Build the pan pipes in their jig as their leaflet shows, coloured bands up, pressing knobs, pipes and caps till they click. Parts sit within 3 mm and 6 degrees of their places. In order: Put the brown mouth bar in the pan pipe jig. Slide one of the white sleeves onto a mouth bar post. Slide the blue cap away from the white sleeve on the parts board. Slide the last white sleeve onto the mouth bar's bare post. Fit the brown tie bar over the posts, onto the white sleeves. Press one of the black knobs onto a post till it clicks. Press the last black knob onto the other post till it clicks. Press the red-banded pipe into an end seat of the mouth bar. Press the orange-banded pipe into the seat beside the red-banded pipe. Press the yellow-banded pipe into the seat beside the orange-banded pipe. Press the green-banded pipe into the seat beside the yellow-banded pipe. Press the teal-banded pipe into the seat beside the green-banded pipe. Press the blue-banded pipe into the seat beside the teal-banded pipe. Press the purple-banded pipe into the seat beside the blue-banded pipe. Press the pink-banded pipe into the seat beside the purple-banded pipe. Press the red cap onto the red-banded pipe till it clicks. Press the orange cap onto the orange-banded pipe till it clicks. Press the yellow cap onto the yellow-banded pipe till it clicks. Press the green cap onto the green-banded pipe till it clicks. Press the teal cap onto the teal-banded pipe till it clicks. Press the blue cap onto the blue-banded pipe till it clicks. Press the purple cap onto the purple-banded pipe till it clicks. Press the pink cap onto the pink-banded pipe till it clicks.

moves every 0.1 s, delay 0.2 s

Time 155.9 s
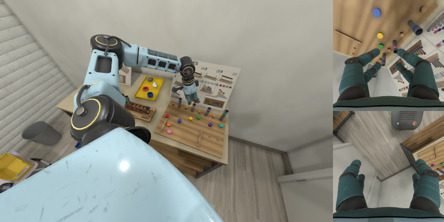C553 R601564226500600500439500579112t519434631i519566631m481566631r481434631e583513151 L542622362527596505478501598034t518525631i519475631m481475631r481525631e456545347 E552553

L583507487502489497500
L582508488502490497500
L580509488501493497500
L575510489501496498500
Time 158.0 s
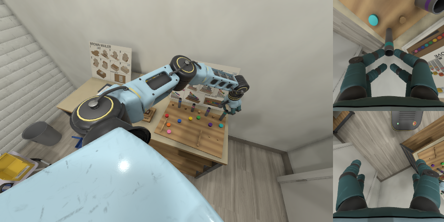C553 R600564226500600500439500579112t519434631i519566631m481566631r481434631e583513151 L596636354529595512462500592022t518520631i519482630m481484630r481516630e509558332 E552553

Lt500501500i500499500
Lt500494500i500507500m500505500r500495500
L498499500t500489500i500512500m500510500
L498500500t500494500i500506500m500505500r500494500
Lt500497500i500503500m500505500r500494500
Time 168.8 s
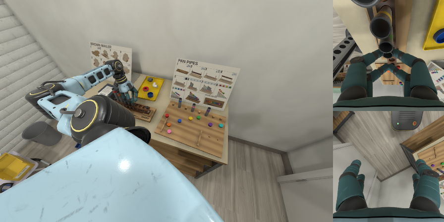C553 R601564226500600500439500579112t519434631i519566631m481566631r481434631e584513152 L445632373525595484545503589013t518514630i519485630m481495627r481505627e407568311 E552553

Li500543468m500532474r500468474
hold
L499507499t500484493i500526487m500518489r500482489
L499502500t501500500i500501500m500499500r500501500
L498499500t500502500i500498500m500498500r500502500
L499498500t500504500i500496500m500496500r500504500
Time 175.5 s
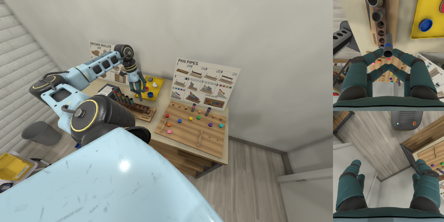C553 R601564226500600500439500579112t519434631i519566631m481566631r481434631e584513151 L458616375519598490533503594013t519514630i519484632m481495627r481505627e409564314 E552553

L499506499i501539475m500524484
L499503498500500501500i501539475
Li501539475
Li501539475
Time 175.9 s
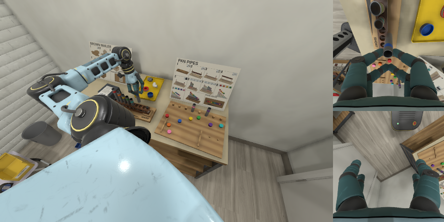C553 R601564226500600500439500579112t519434631i519566631m481566631r481434631e584513151 L457618375519598490533503594013t519514630i519484632m481495627r481505627e409564314 E552553

L500499499i501539475
Lt499476488i501539474
L499500498i501539474
L494502493t500476488i502539474
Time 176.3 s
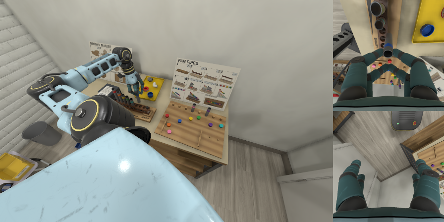C553 R601564226500600500439500579112t519434631i519566631m481566631r481434631e584513151 L457619375518598490533504594013t519514630i519484632m481495627r481505627e409564314 E552553

L488505487500500499500i502539474
L487505486i502539474
L489504488i502539474
L494505493i502540474e497505492
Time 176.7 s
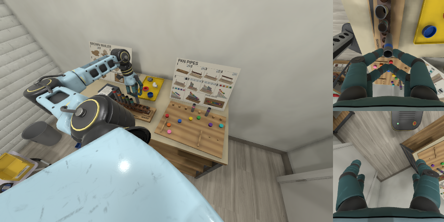C553 R601564226500600500439500579112t519434631i519566631m481566631r481434631e584513151 L455620372519598490533504594013t518514630i519484631m481495627r481505627e407564312 E552553

L497507496i502540474
L500508498i502539474
L500510499i502539474
L500517499i502539474r500476484
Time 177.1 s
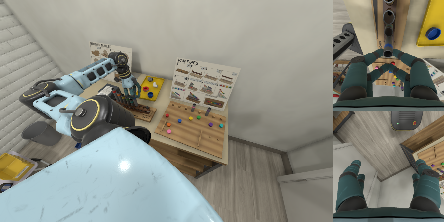C553 R601564226500600500439500579112t519434631i519566631m481566631r481434631e584513151 L453622370519598490533504594013t519514630i519484632m481495627r481505627e406566309 E552553

L500524499i502539474
L500524499i502539474
L499521499501500500500i502539474e501505499
L499517499i502539474
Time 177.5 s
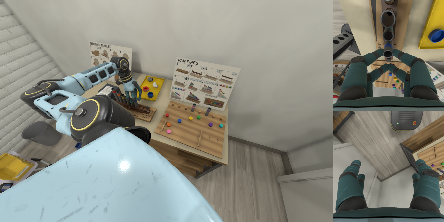C553 R601564226500600500439500579112t519434631i519566631m481566631r481434631e584513151 L453629370519598489533504594013t519514630i519484631m481495627r481505627e406566309 E552553

L500516498i502539474
L501514498i502539474
L501512498i502539474
L500511498i502539474r500476483
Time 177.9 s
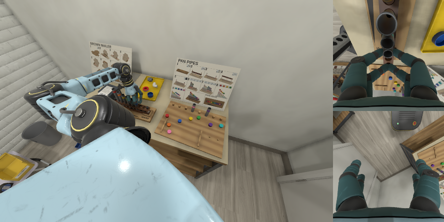C553 R601564226500600500439500579112t519434631i519566631m481566631r481434631e584513152 L453635371519598490533503594013t519514630i519484631m481495627r481505627e407567310 E552553

Li502540474m500525483r500475483
Lt500473486m500526482r500474482
hold
hold
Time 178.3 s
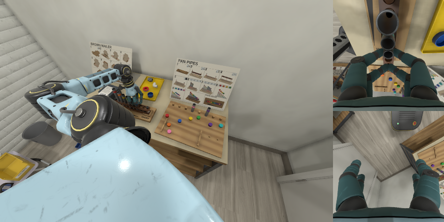C553 R601564226500600500439500579112t519434631i519566631m481566631r481434631e584513152 L453636371518598491533502594013t519514630i519485631m481495627r481505627e407567311 E552553

L499505500t500485494i500523490m500514492r500486492
L498502500t500501500i500501500m500499500r500501500
L498501500t500502500i500498500m500498500r500502500
L499500500t500504500i500496500m500496500r500504500
L500498499t500510500i500492499m500489501r500512501
L500495499500500499500t500510500i500491499m500486502r500514502
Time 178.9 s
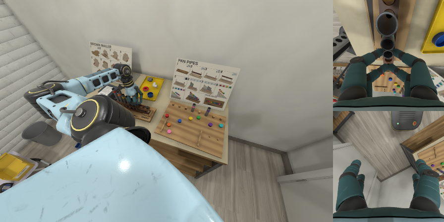C553 R601564226500600500439500579112t519434631i519566631m481566631r481434631e584513152 L453636371518598491533503594017t519516630i519483631m481493627r481507628e407567310 E552553

L500486498t500506501i500494500m500487503r500513503
L502477498i500498500m500491502r500509502e499500498
L514471498m500494502r500506502e501500502
L529470497
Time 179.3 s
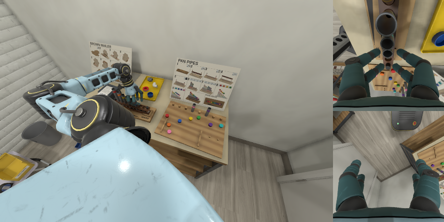C553 R601564226500600500439500579112t519434631i519566631m481566631r481434631e584513151 L453633370519598490533503594035t519525631i519474631m481480629r481520630e406566309 E552553

L550475496500499500500
L565481495500497500500
L575488494500496500500e522488538
L578492493500496499500e528487541
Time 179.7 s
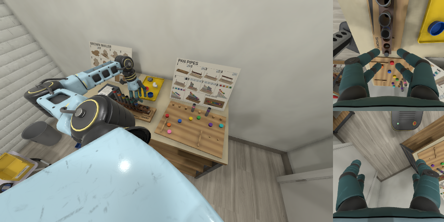C553 R601564226500600500439500579112t519434631i519566631m481566631r481434631e584513151 L465624370519598491532503595034t519525631i519474631m481476631r481524631e409564315 E552553

L579496493501495499500
L579498493501495499500
L579501493501495499500
L580503493501495499500
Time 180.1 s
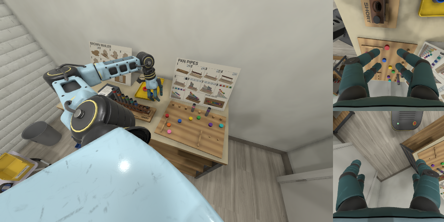C553 R601564226500600500439500579112t519434631i519566631m481566631r481434631e584513151 L492621368519598492527502596034t519525631i519474631m481476631r481525631e421558331 E552553

L580505493501494499500
L579506492501494498500
L579508492501495498500
L579510493501495498500
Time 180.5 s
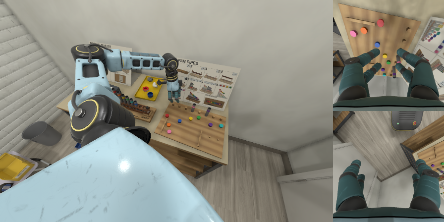C553 R601564226500600500439500579112t519434631i519566631m481566631r481434631e584513151 L516622366519598494522502598034t519525631i519474631m481476631r481525631e437550342 E552553

L579513493502496498500
L578515494502496498500
L575518494
L569519494501498499500
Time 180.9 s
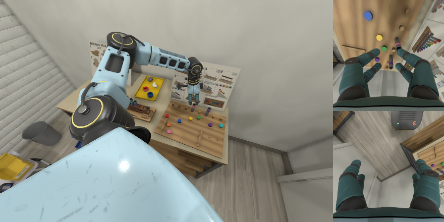C553 R601564226500600500439500579112t519434631i519566631m481566631r481434631e583513151 L548627364519598496515501599034t519525631i519474631m481476631r481525631e470546348 E552553

L554518494
L537514496
L519508498
hold
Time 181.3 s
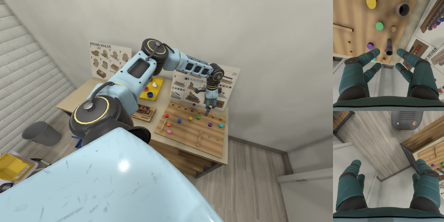C553 R600564226500600500439500579112t519434631i519566631m481566631r481434631e583513151 L568633362519598496514501599034t519525631i519474631m481476631r481525631e488551344 E552553

hold
L500500500
hold
hold
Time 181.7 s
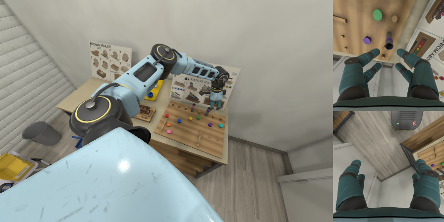C553 R600564226500600500439500579112t519434631i519566631m481566631r481434631e583513151 L573635361520598497513500599034t519525631i519474631m481476631r481525631e494553342 E552553

L500510500t500497500i500504500m500503500r500497500
L500519501500500499500t500494498i500508498m500508498r500491498
L499521501t500497500i500503500m500503500r500497500
L499515500t500493498i500509497m500509497r500491497
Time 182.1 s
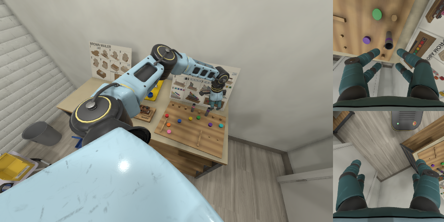C553 R600564226500600500439500579112t519434631i519566631m481566631r481434631e583513151 L574637362520598497513500599032t519524631i519476631m481477631r481524631e495555342 E552553

L499508499t500501501i500499501m500498501r500502501
hold
hold
hold
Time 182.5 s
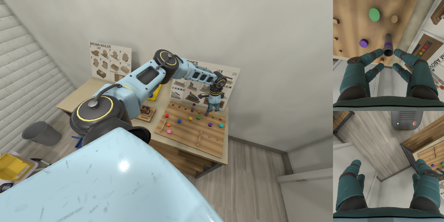C553 R600564226500600500439500579112t519434631i519566631m481566631r481434631e583513151 L574642362521598497513500599020t519518630i519482629m481483629r481517630e495557341 E552553

hold
L499500500t500494500i500510500m500510500r500495500
L499501499
Lt500494500i500505500m500505500r500495500
Lt500499500i500500499m500504500r500495500
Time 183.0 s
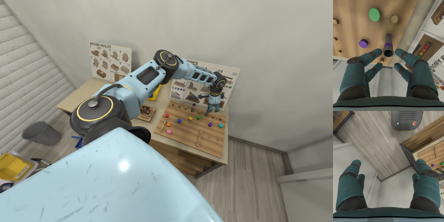C553 R600564226500600500439500579112t519434631i519566631m481566631r481434631e583513151 L574642362521598497513500599020t519519631i519482631m481482631r481519631e495558341 E552553

Li500500499r500495500
Lt500493497i500510496m500508497r500492497
L499498500t500482492i500527488m500523488r500478488
L499495500t500473486i500539476m500534476r500467477
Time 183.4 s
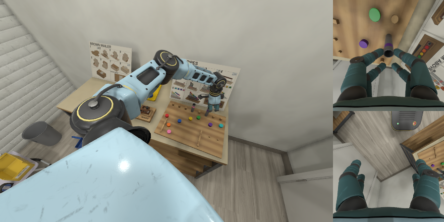C553 R601564226500600500439500579112t519434631i519566631m481566631r481434631e583513151 L574642362521598497513500599018t519517632i519483631m481488631r481513631e495558341 E552553

L499484500t500472485i500541473m500531477r500470478
L497471499
L487458500
L473452502500501500500
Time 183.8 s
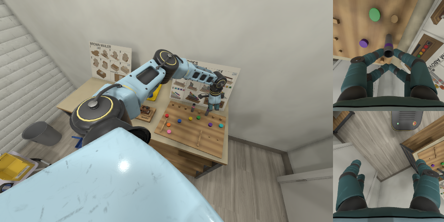C553 R600564226500600500439500579112t519434631i519566631m481566631r481434631e583513151 L574641362521598497513500599014t519515630i519485631m481496627r481506627e495557342 E552553

L453455504500502500500
L436462506499504500500
L424472507498505501500
L419480507498505501500
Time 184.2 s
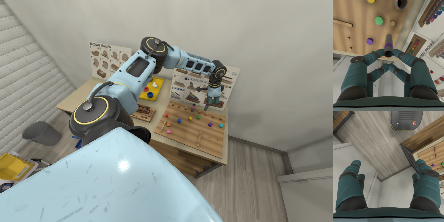C553 R600564226500600500439500579112t519434631i519566631m481566631r481434631e583513151 L563624363522598498515499599013t519515630i519485631m481496627r481506627e476546347 E552553

L417486507498505501500
L417490507498506501500
L417494507498506502500
L417497506498506502500
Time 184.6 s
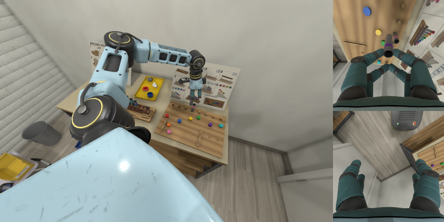C553 R601564226500600500439500579112t519434631i519566631m481566631r481434631e583513151 L536617366522597495520500598013t519515630i519485631m481496627r481506627e449547346 E552553

L416499506498506502500
L416500506498506501500e445524463
L416502507498506501500e452525461
L417504506498505502500e460527460
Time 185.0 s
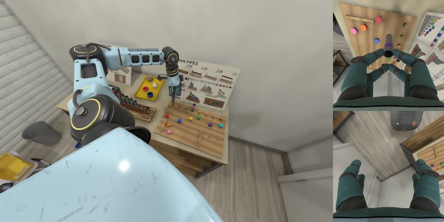C553 R601564226500600500439500579112t519434631i519566631m481566631r481434631e583513151 L510616368521598493526502596013t519515630i519485631m481496627r481506627e431552338 E552553

L419505506
L424506505499502502500
L438505504
L456505502
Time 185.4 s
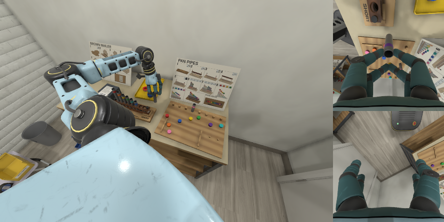C553 R601564226500600500439500579112t519434631i519566631m481566631r481434631e584513151 L478617371520597490532503595013t519515630i519485631m481496627r481506627e413563321 E552553

L475506501
L489508500
L496508500
L499506499
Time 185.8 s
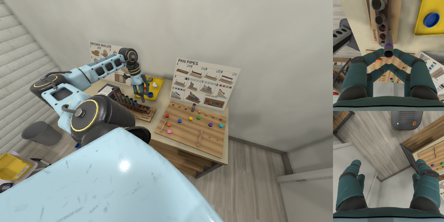C553 R601564226500600500439500579112t519434631i519566631m481566631r481434631e584513151 L465618372519598489533504594013t519515630i519485631m481496627r481506627e410564316 E552553

hold
hold
hold
L499499499
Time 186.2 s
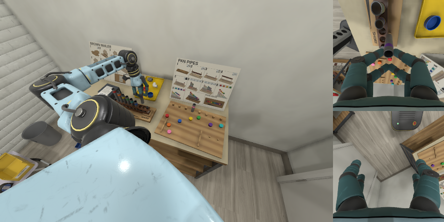C553 R601564226500600500439500579112t519434631i519566631m481566631r481434631e584513151 L464621373519598489533504594013t519515630i519485631m481496627r481506627e409564316 E552553

hold
L496501496
L490504489502500499500e493508485
L487506485
L488505486502500499500
L492505490
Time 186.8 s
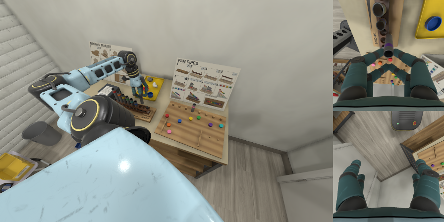C553 R601564226500600500439500579112t519434631i519566631m481566631r481434631e584513151 L462622371519598490533504594013t519515630i519485631m481496627r481506627e408564314 E552553

L496506495
L498508498
L499509499
L500513499
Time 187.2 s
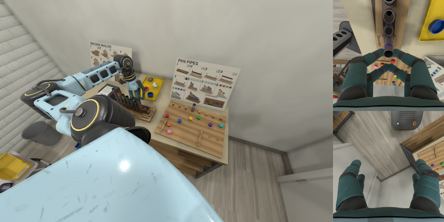C553 R601564226500600500439500579112t519434631i519566631m481566631r481434631e584513152 L459624368520598492533502594013t519515630i519485631m481496627r481506627e406566309 E552553

L500521499
L500525498e502504502
L499523499
L499518499
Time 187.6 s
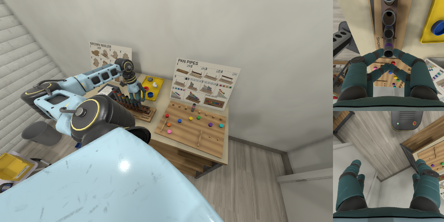C553 R601564226500600500439500579112t519434631i519566631m481566631r481434631e584513151 L459629368519598491533502594013t519515630i519485631m481496627r481506627e406566309 E552553

L499516499501500500500
L500515498
L501514498
L501511498
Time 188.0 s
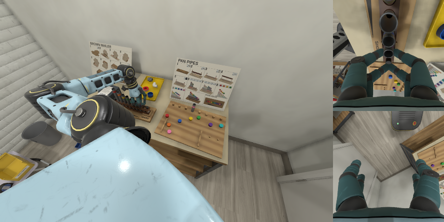C553 R601564226500600500439500579112t519434631i519566631m481566631r481434631e584513151 L459636368519598491533502594013t519515630i519485631m481496627r481506627e407567310 E552553

L500510499i500541472m500529478r500471479
Lt500472484i500541471m500529477r500471478
hold
hold
